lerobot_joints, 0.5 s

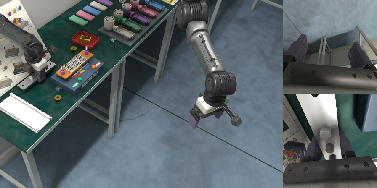R joints -17 48 -83 84 -19 -36 -20, -77 -328 28, 0 0 -100, 86 51 0, 40. L joints 21 -2 -19 71 5 -92 19, 512 105 212, 0 0 -100, 0 -100 0, 94. Torso joints 687. Base. Camera 906 -474 1022, -53 39 -75, 48 87 12
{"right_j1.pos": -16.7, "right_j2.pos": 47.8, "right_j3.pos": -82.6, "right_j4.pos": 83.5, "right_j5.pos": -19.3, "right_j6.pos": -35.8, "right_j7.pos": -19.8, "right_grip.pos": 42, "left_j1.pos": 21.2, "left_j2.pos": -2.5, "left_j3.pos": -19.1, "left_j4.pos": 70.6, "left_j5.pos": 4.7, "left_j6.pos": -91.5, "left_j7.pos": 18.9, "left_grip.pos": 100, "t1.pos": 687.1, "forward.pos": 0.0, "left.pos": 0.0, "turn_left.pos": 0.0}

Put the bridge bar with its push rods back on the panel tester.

{"right_j1.pos": -17.5, "right_j2.pos": 50.7, "right_j3.pos": -82.6, "right_j4.pos": 89.1, "right_j5.pos": -19.0, "right_j6.pos": -38.5, "right_j7.pos": -20.3, "right_grip.pos": 30, "left_j1.pos": 21.2, "left_j2.pos": -2.5, "left_j3.pos": -19.1, "left_j4.pos": 70.6, "left_j5.pos": 4.7, "left_j6.pos": -91.5, "left_j7.pos": 18.9, "left_grip.pos": 100, "t1.pos": 687.2, "forward.pos": 0.0, "left.pos": 0.0, "turn_left.pos": 0.0}
